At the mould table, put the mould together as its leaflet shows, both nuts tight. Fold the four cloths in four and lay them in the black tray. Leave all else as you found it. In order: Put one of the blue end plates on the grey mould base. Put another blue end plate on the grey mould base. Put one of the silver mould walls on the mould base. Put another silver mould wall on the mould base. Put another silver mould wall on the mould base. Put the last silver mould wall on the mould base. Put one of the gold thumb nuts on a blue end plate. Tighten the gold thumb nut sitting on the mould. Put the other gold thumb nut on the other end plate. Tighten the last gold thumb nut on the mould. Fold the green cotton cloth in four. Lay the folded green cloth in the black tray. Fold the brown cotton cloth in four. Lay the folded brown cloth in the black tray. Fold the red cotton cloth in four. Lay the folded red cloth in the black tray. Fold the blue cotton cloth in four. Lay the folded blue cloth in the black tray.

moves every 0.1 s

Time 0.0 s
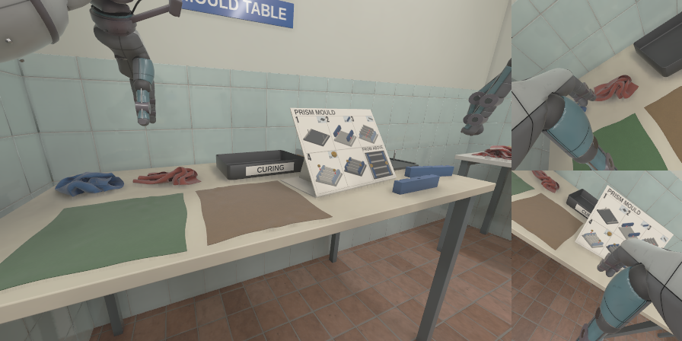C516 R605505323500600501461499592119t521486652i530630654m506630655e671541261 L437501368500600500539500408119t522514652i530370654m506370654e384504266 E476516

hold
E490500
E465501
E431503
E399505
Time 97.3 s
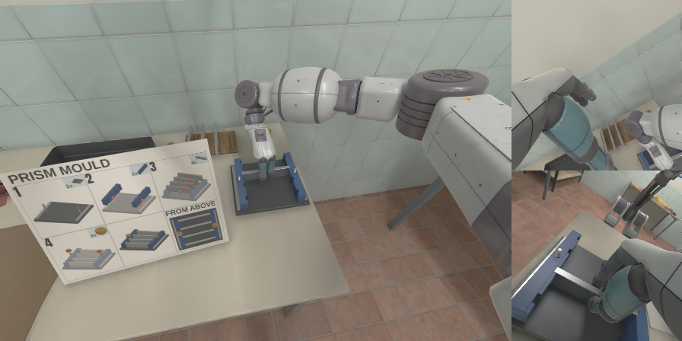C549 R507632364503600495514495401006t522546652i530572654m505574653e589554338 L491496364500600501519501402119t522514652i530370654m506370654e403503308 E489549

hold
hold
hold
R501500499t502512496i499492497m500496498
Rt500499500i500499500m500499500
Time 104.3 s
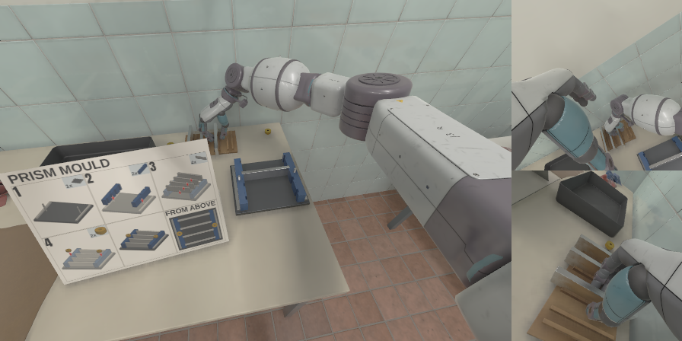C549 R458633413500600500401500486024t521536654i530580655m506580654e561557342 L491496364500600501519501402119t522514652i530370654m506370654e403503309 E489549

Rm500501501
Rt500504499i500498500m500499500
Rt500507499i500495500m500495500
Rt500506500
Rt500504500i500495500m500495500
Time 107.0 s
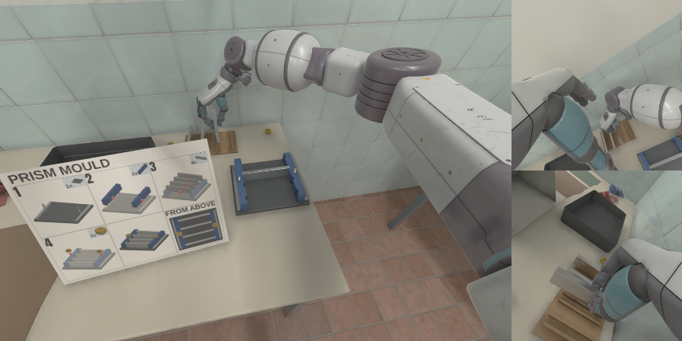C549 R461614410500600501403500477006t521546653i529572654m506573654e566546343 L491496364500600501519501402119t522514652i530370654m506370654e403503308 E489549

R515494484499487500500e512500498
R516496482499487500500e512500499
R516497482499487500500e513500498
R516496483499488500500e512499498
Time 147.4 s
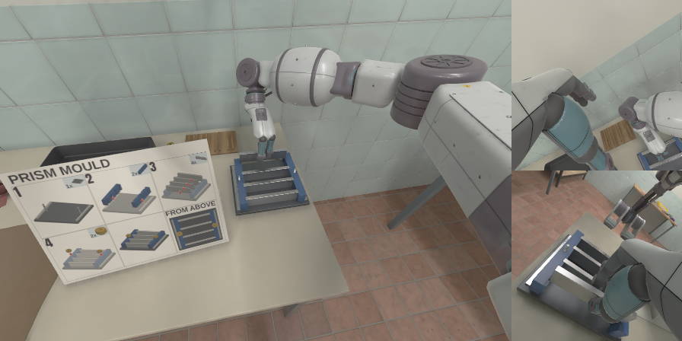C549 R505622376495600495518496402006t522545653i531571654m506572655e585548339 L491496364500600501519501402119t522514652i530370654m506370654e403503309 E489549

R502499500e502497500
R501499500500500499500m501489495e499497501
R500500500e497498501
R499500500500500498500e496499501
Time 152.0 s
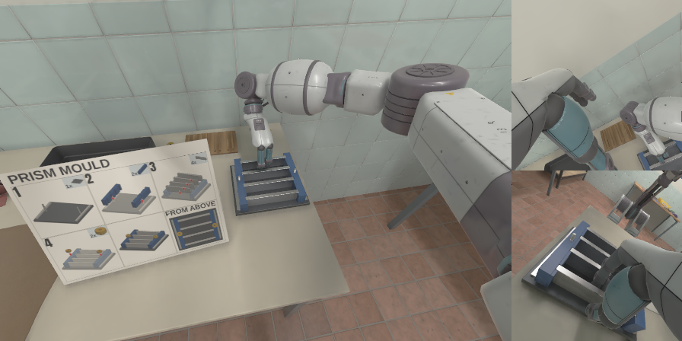C549 R505632377499600496517496402024t522535653i530580655m506579654e581552340 L491496364500600501519501402119t522514652i530370654m506370654e403503308 E489549

hold
Rm499513503
R501496496e503494500
R501486496m499513503e505489500
R500477497e505486500
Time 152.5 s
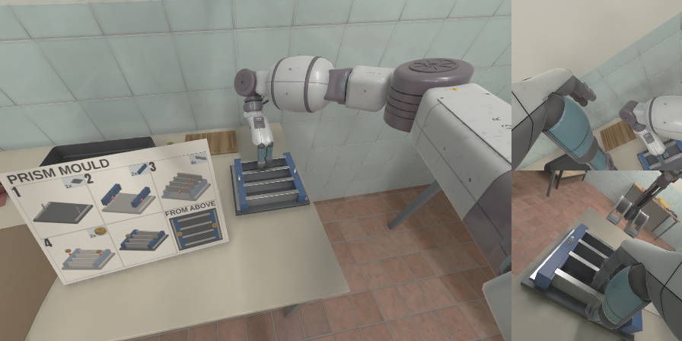C549 R505628376499600496517496402028t522535653i530580655m505587656e582550340 L491496364500600501519501402119t522514652i530370654m506370654e403503308 E489549

R500473497e505487500
R500478499m500496499e503489500
Rm500490497
R500498501m501490497
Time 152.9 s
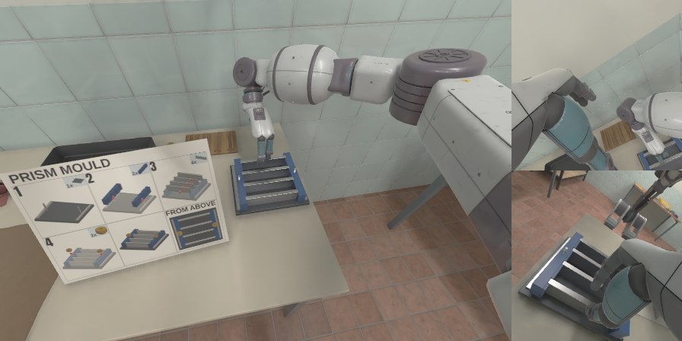C549 R505621376500600497517497402027t522535653i530580655m505585656e583546340 L491496364500600501519501402119t522514652i530370654m506370654e403503309 E489549

Rm501494498
hold
R500499500t500497500i500503500m500502500
R500497503500503500500t500494500i500507500m500506500
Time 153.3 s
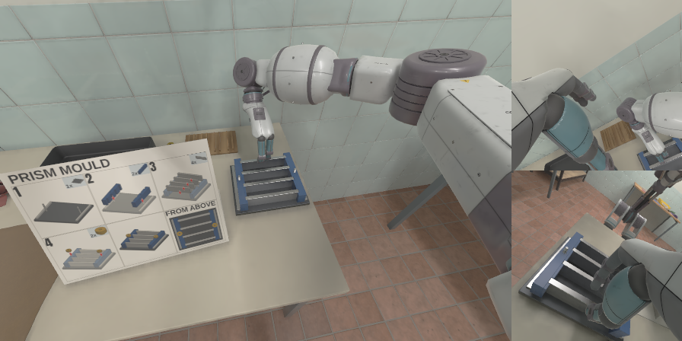C549 R505621376500600497517497402028t522534653i530581655m506582654e583546340 L491496364500600501519501402119t522514652i530370654m506370654e403503309 E489549

R501495508501507500500t500491500i500510500m500509500
R502493513501511500500
R502492515502513500500
R502491516502515499500
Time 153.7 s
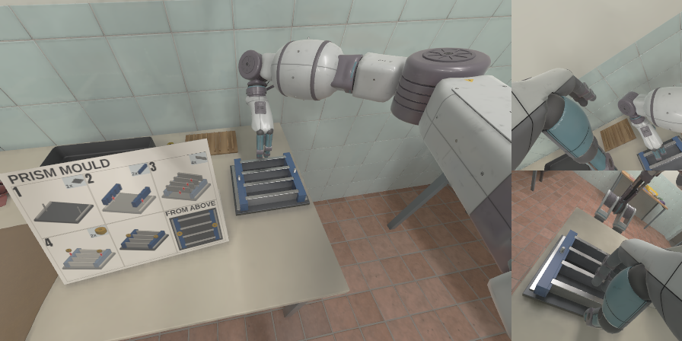C549 R506618381500600499502499400044t521526653i530590655m506590654e584545340 L491496364500600501519501402119t522514652i530370654m506370654e403503309 E489549

R503492517502516499500e505495499
R503495517501517500500e505497499
R503499517501517500500e504500499
R503501516500517500500e505502498
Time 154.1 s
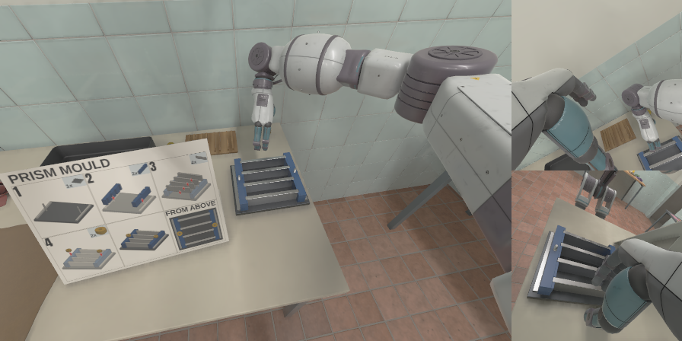C549 R507617388500600500478500402044t521526653i530590655m506590654e585545340 L491496364500600501519501402119t522514652i530370654m506370654e403503309 E489549

R503502516500517500500e505502498
R503502516500517501500
R503500516501516501500
R504501516501516500500
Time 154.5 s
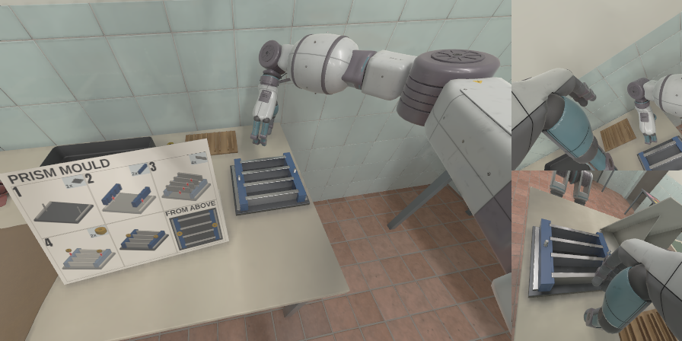C549 R508617395500600500456500410044t521526653i530590655m506590654e587546339 L491496364500600501519501402119t522514652i530370654m506370654e403503309 E489549

R503501516501517500500
R503501516500517500500
R503501516500517500500e506499498
R503501516501517501500e507498499
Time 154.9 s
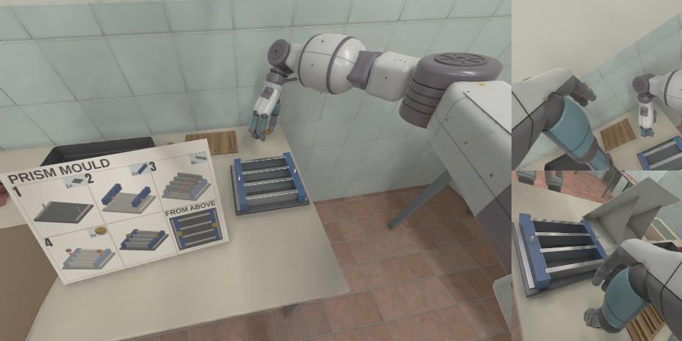C549 R509618401501600499436500423044t521526653i530590655m506590654e589547339 L491496364500600501519501402119t522514652i530370654m506370654e403503309 E489549

R503500516501517501500
R503501515501517500500
R503501516500516500500
R503501517500516500500
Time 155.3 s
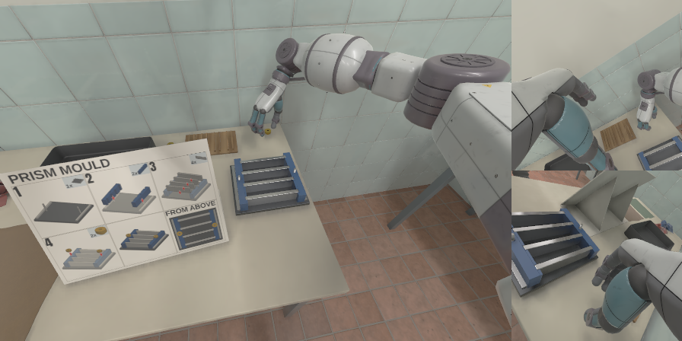C549 R511618408500600499420500440044t521526653i530590655m506590654e591547338 L491496364500600501519501402119t522514652i530370654m506370654e403503309 E489549

R503502516501517501500
R503501516501517501500e510498497
R504501515501517500500
R503500516501517500500
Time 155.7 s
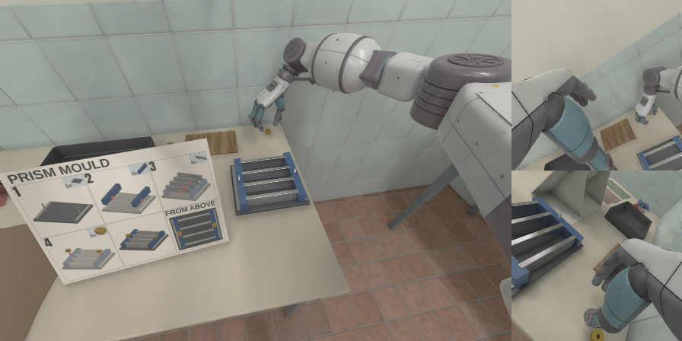C549 R512618414500600500408500460044t521526653i530590655m506590654e593547337 L491496363500600501519501402119t522514652i530370654m506370654e403503309 E489549

R503501516501517500500
R503502516500517500500
R503502516500516500500
R503502516501516501500e507497497
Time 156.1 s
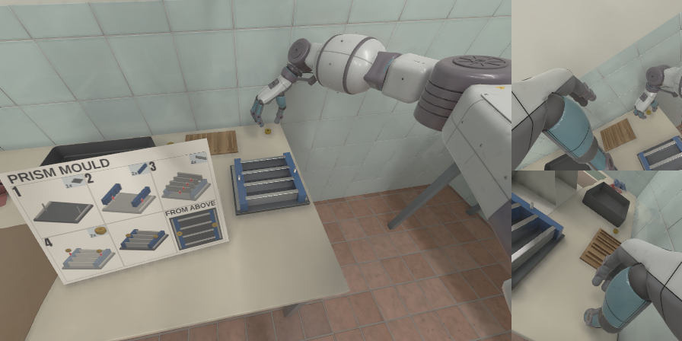C549 R513619421500600499402500483044t521526653i530590655m506590654e596547336 L491496364500600501519501402119t522514652i530370654m506370654e403503309 E489549

R503502516501516501500
R501505514501516500500
R499509513501514500500
R499512512501512500500
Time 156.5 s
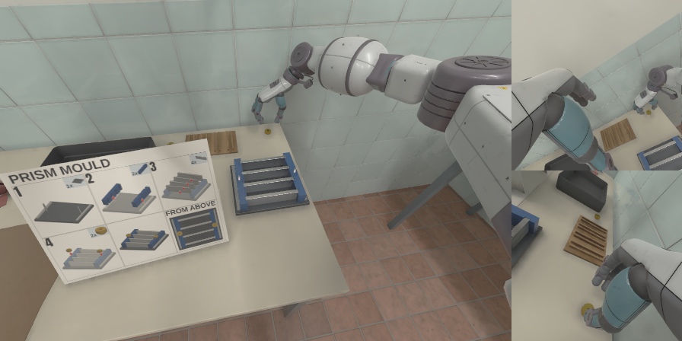C549 R513621427500600500400500504044t521526653i530590655m506590654e597547336 L491496364500600501519501402119t522514652i530370654m506370654e403503309 E489549

R498512510501510500500
R498511507500509500500
R499508505500507500500
R500504503
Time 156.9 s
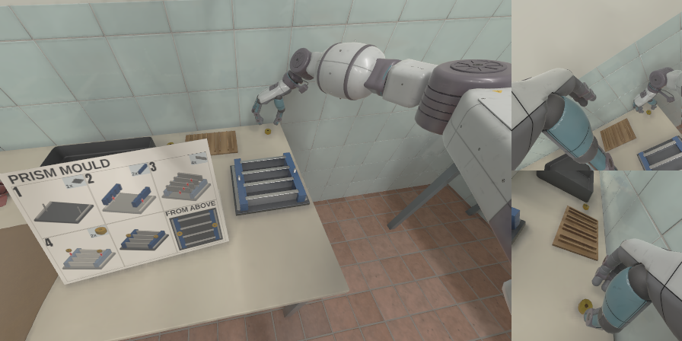C549 R513625429500600499401500515044t521526653i530590655m506590654e596549336 L491496364500600501519501402119t522514652i530370654m506370654e403503309 E489549

hold
hold
hold
R500505500
R500509500
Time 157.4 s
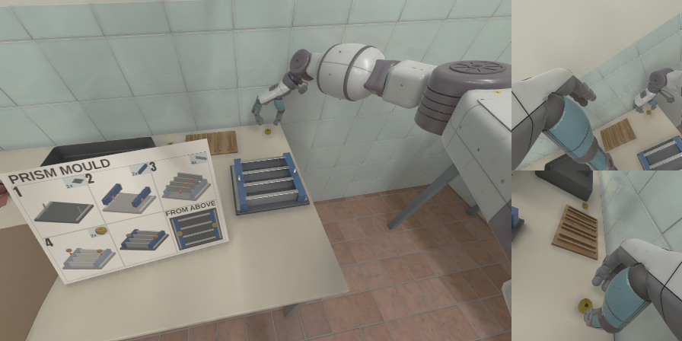C549 R513627430500600500401500515044t521526653i530590655m506590654e596549336 L491496364500600501519501402119t522514652i530370654m506370654e403503309 E489549

R501514500e498504500
R501515501
R501516500
R501517499
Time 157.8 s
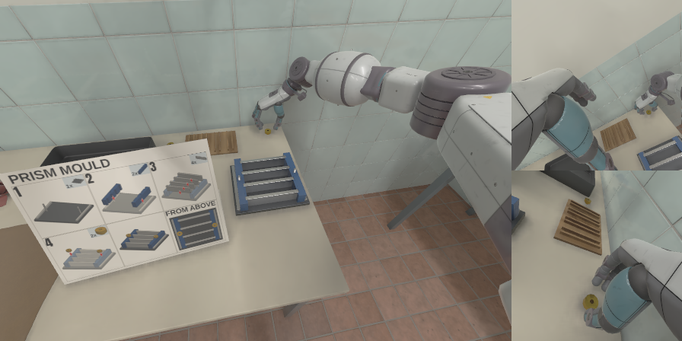C549 R513633429500600500401500515044t521526653i530590655m506590654e595552336 L491496364500600501519501402119t522514652i530370654m506370654e403503309 E489549

R501515500
R501513500
R501509500
R501508500
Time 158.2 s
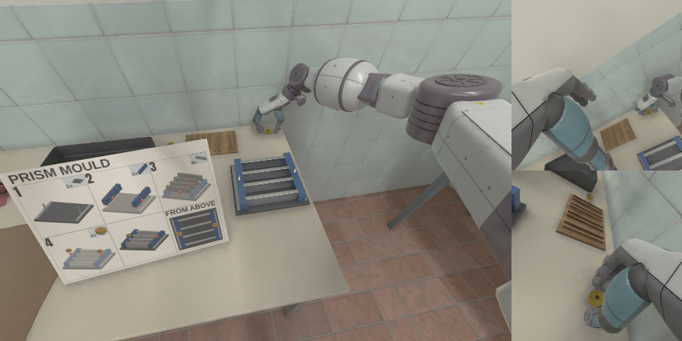C549 R513637429500600500401500515044t521526653i530590655m506590654e595555336 L491496364500600501519501402119t522514652i530370654m506370654e403503309 E489549

hold
R500502500
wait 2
Rt500504500i500497500m500497500
Rt500505500i500495500m500495500
hold
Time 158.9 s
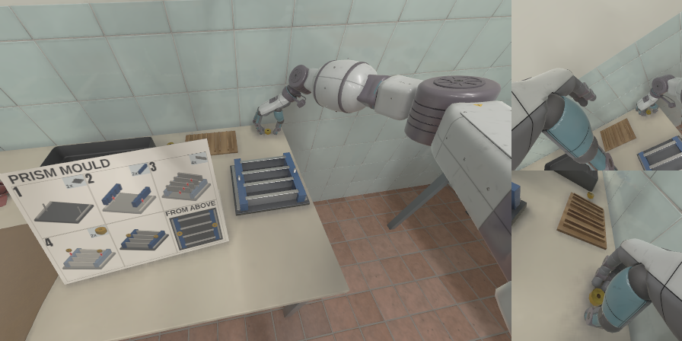C549 R513638429500600500401500515039t522529653i530588655m506588654e594556336 L491496364500600501519501402119t522514652i530370654m506370654e403503309 E489549

Rt500504500i500495500m500495500
Rt500503500i500495500m500495500
Rt500503500i500495500m500495500
Rt500503500i500495500m500495500
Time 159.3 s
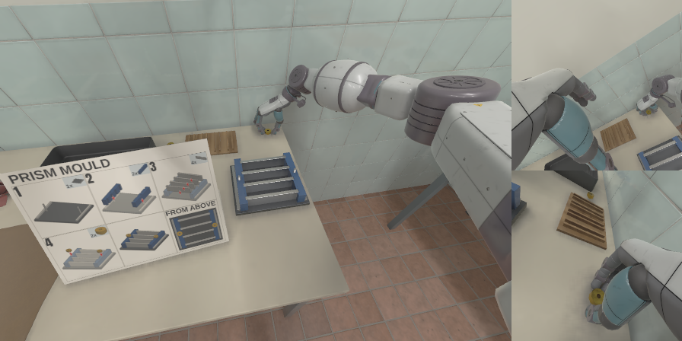C549 R513638429500600500401500515029t522533653i530582655m506582654e594556336 L491496364500600501519501402119t522514652i530370654m506370654e403503309 E489549

Rt500503500i500495500m500495500
Rt500503500i500495500m500495500
Rt500499500i500499500m500495500
Rt500504499i500496499m500499499
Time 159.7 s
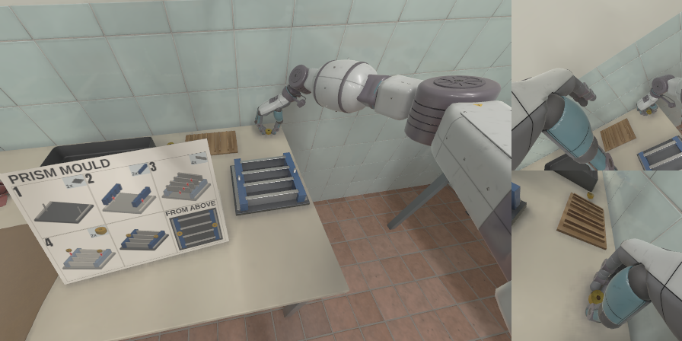C549 R513638430500600500401500515023t522534653i530578655m506577655e594556336 L491496364500600501519501402119t522514652i530370654m506370654e403503309 E489549

Rt501515496i500490497m500497498
Rt502524493i500485495m500495497
Rm500494497
Ri499485495m500493497
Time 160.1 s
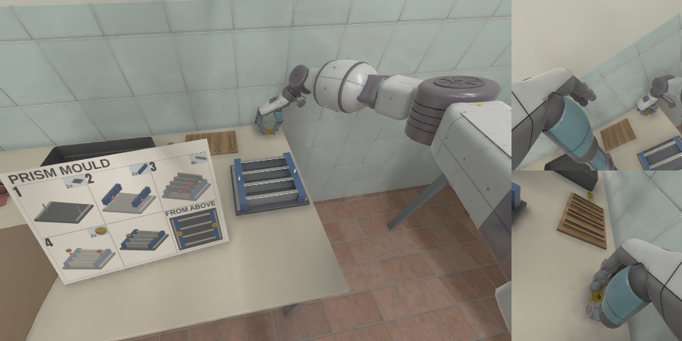C549 R513638429500600500401500515019t522538652i531576654m506577654e594556336 L491496364500600501519501402119t522514652i530370654m506370654e403503309 E489549

Rm501492497
hold
hold
R500497500
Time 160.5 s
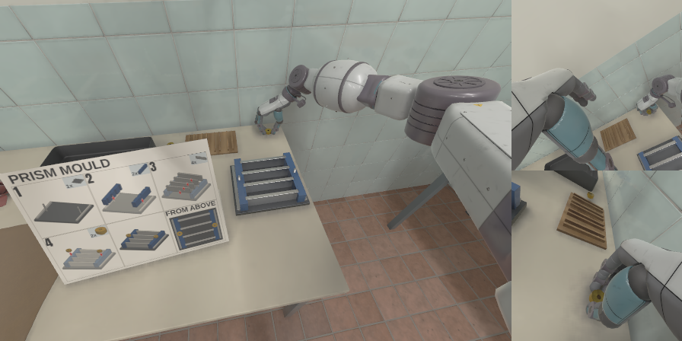C549 R513638429500600500401500515019t522537652i530576654m506576654e594556336 L491496364500600501519501402119t522514652i530370654m506370654e403503309 E489549

R500494500t501522493i499485495
R500490500
R500490500i499484495m500492497e503491500
R500490500t501523493
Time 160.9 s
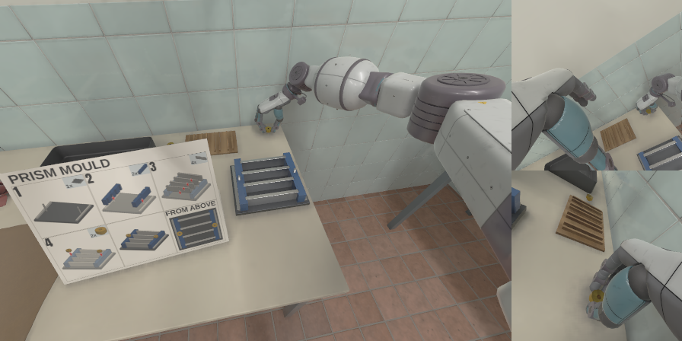C549 R513635429500600500401500515019t522537652i530576654m506576654e595554336 L491496364500600501519501402119t522514652i530370654m506370654e403503309 E489549

R500491500t501524492i499483494m500491497
R500492500
R500495500
R500497500
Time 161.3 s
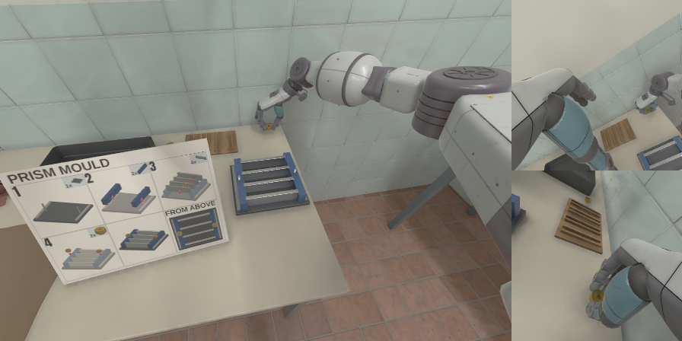C549 R513632429500600500401500515018t522538652i530576655m505576654e596551336 L491495363500600501519501402119t522514652i530370654m506370654e404503309 E489549

hold
hold
hold
R500493497500498500500
R501485493500496500500
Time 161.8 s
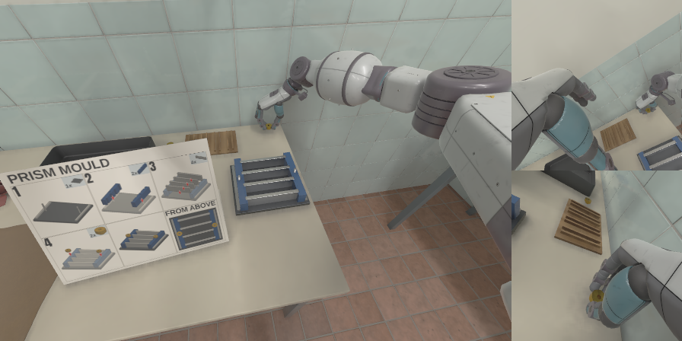C549 R513631429500600500401500514018t522538652i530576655m505576654e596551336 L491496363500600501519501402119t522514652i530370654m506370654e404503308 E489549

R502476490500494500500
R503473488500492500500
R503474486500490500500e508487497
R504479485500488500500e507489497
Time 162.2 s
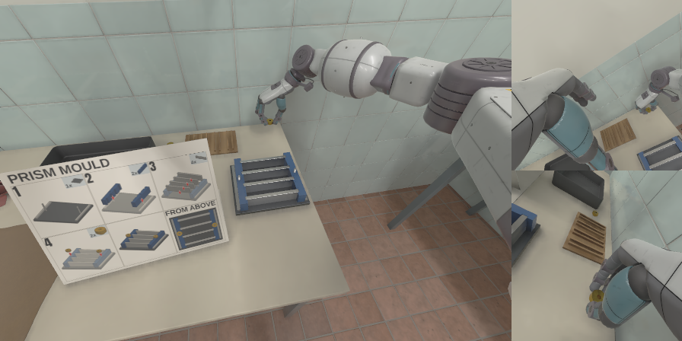C549 R514621424500600500400500504018t522538652i530576655m505576654e600547335 L491496364500600501519501402119t522514652i530370654m506370654e403503309 E489549

R504486484499485500500e503494498
R505495483499483500500e501500499
R505499483499482500500e499502500
R505499483499482500500e498501501
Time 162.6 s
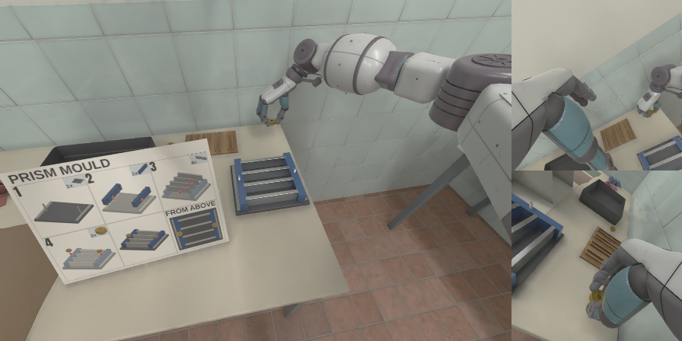C549 R516618418500600501402500482018t522538652i530576655m505576654e602546334 L491496364500600501519501402119t522514652i530370654m506370654e403503309 E489549

R506500483499482500500e498501500
R505500483499482500500
R505499483499482500500
R505500482499482499500
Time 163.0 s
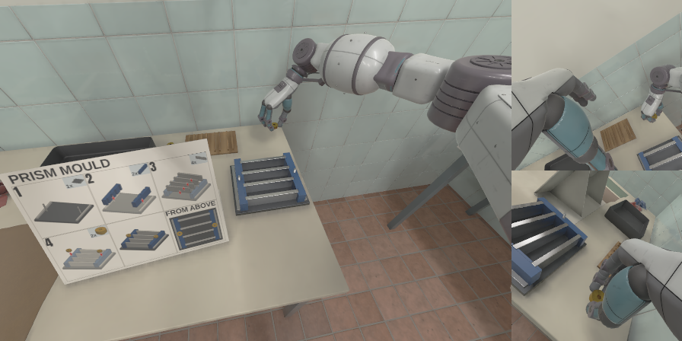C549 R518618411499600501409500458018t522538652i530576655m505576654e601547334 L491496364500600501519501402119t522514652i530370654m506370654e403503309 E489549

R505500483499482499500
R505499483499482500500t500523493m502491496
R505499483499482500500e498497501
R505499482500482500500e499496501
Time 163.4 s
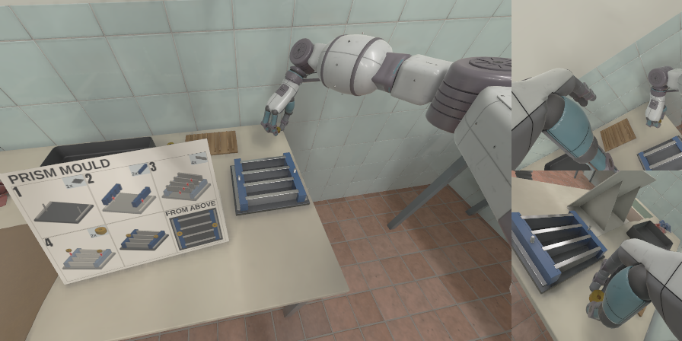C549 R521617404499600500422500437018t522537653i530576654m506576654e601546334 L491496364500600501519501402119t522514652i530370654m506370654e403503309 E489549

R505499483500482500500e499497501
R505499483499483499500e498498501
R506501483499483499500e498499501
R505500483499482499500e499498500
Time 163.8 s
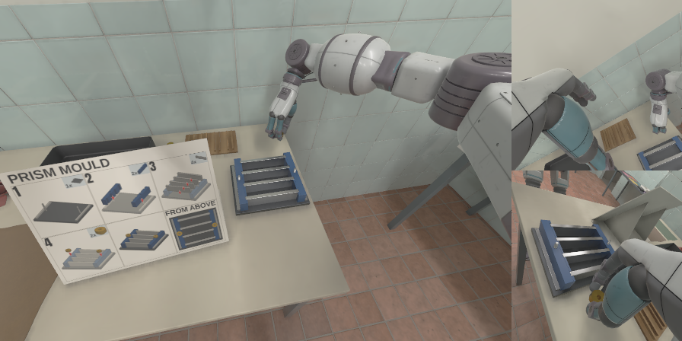C549 R523617397500600500440500420018t522537653i530576654m506576654e601545334 L491496364500600501519501402119t522514652i530370654m506370654e403503309 E489549

R505499483499482500500e499498500
R505500482499482500500e500498500
R505498483500482500500
R505500482500482499500
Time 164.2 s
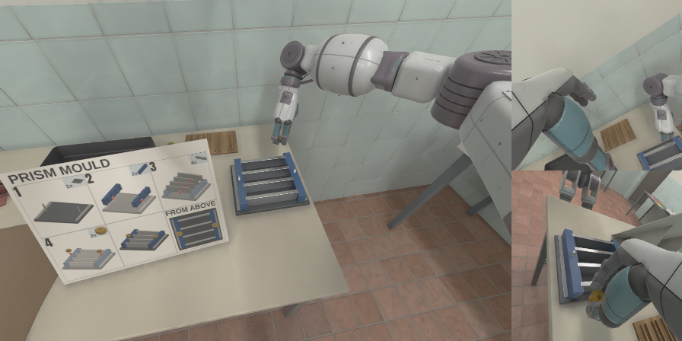C549 R525617390499600500462500408018t522537653i530576654m506576654e602545334 L491496364500600501519501402119t522514652i530370654m506370654e403503309 E489549

R505499483500482499500
R505499483499482499500
R505499483499483500500e501496500
R505499483499483500500e501495500
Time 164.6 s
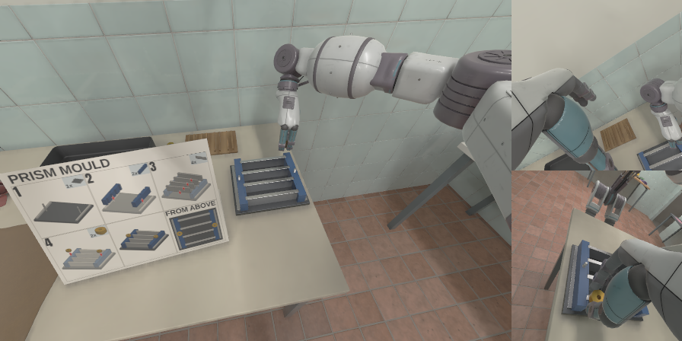C549 R527617383500600500486500401018t522537653i530576654m506576654e603544333 L491496364500600501519501402119t522514652i530370654m506370654e403503309 E489549

R505499483500482500500e503495499
R505499482500482500500e503497499
R505499482500482499500e503497499
R505499483499483499500e504496498
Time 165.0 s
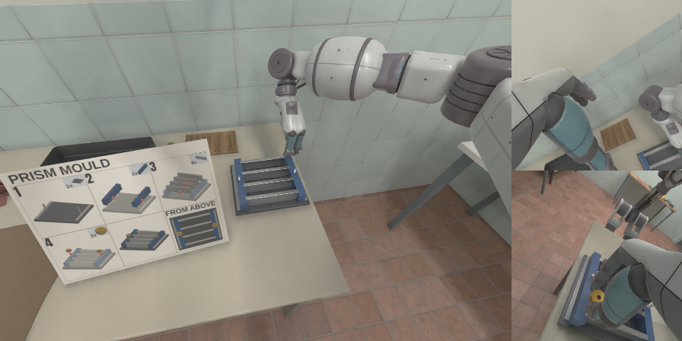C549 R529616376499600501511501401018t522537653i530576654m506576654e605542333 L491496364500600501519501402119t522514652i530370654m506370654e403503309 E489549

R505500483499483499500e503496499
R505499483499483500500e503489499
R505499483500482500500e502483499
R505498483500482500500e502485499
